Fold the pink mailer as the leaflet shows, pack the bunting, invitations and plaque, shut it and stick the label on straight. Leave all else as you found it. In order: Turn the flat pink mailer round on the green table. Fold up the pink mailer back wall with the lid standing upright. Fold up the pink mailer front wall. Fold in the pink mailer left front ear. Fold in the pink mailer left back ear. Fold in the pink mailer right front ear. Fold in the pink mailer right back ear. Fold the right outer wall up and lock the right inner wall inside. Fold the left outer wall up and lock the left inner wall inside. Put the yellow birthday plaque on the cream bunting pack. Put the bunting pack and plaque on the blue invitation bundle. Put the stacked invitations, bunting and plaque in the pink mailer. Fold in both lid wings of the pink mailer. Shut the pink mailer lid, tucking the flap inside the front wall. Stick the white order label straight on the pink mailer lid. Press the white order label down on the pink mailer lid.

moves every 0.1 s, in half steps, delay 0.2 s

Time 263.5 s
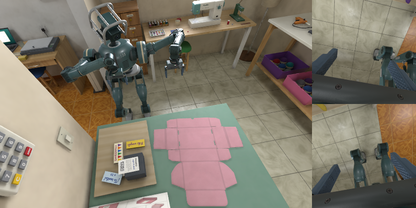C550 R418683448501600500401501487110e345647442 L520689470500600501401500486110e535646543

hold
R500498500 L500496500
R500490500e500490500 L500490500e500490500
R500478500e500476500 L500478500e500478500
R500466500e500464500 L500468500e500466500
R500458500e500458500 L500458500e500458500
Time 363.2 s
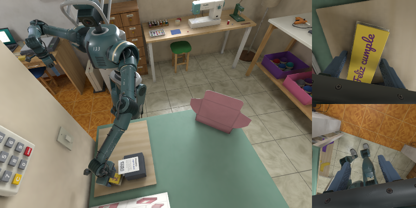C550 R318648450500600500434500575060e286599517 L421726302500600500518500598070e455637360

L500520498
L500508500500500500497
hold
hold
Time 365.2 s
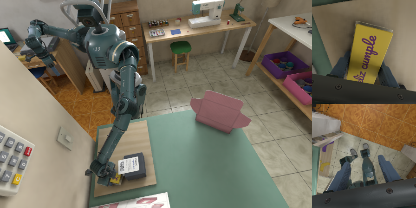C550 R318648450500600500434500575060e286599517 L421729302500600500518500598055e453638360

L478394510
L495390524
L504396542
Re500500500 L511406561500502500500e575444513
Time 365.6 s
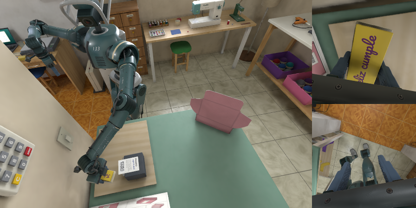C550 R318648450500600500434500575060e286599517 L413709303500600500518500598055e459626359

L512414575500504500500
L508426584502508500500
L501432590502512500500
L493438596502516500500
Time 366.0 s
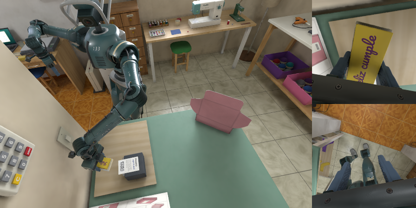C550 R318648450500600500434500575060e286599517 L415690316500600499520501598055e474616362

L487444600502518500500
L483446601502520500500
L483446601500520500500e519480512
L485446598500520500500
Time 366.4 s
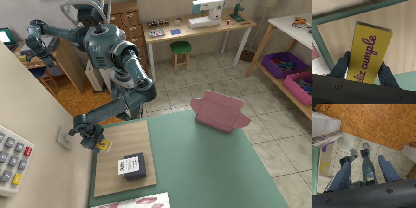C550 R318648450500600500434500575060e286599517 L413677336500600500531500595055e483613366

L485446600502520500500
L483444601502520500500
L483446599502520500500
L483446601502522500500
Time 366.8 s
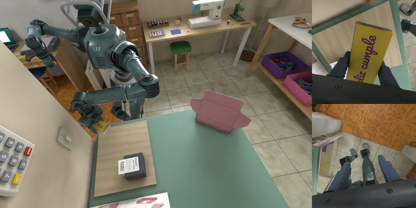C550 R318648450500600500434500575060e286599517 L411667354500600499543501590055e485610367

L483446601501522498500
L483444601501520498500
L482448595502518500500e461456493
L488468561502512500500
